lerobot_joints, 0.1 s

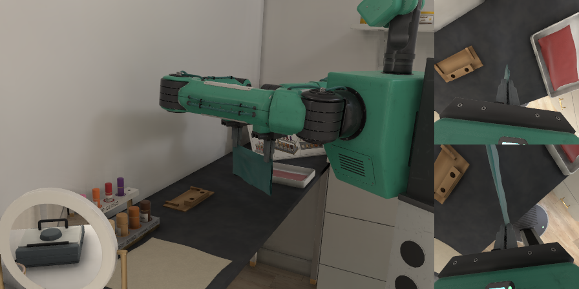R joints 88 -3 -88 104 -92 92 -69, 381 154 176, 0 0 -100, -6 -100 0, 3. L joints 94 36 -95 101 93 -87 61, 585 146 175, 0 0 -100, -6 -100 0, 3. Torso joints 602. Base. Camera -643 972 567, 83 -50 -26, -51 -86 3
{"right_j1.pos": 88.2, "right_j2.pos": -3.3, "right_j3.pos": -87.9, "right_j4.pos": 104.3, "right_j5.pos": -91.7, "right_j6.pos": 92.4, "right_j7.pos": -69.4, "right_grip.pos": 2, "left_j1.pos": 94.2, "left_j2.pos": 36.3, "left_j3.pos": -94.9, "left_j4.pos": 101.2, "left_j5.pos": 92.5, "left_j6.pos": -86.6, "left_j7.pos": 61.4, "left_grip.pos": 2, "t1.pos": 602.0, "forward.pos": 0.0, "left.pos": 0.0, "turn_left.pos": 0.0}

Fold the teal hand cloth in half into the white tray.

{"right_j1.pos": 88.2, "right_j2.pos": -3.3, "right_j3.pos": -87.9, "right_j4.pos": 104.3, "right_j5.pos": -91.7, "right_j6.pos": 92.4, "right_j7.pos": -69.4, "right_grip.pos": 4, "left_j1.pos": 94.2, "left_j2.pos": 36.2, "left_j3.pos": -94.9, "left_j4.pos": 101.1, "left_j5.pos": 92.5, "left_j6.pos": -86.5, "left_j7.pos": 61.4, "left_grip.pos": 4, "t1.pos": 602.0, "forward.pos": 0.0, "left.pos": 0.0, "turn_left.pos": 0.0}
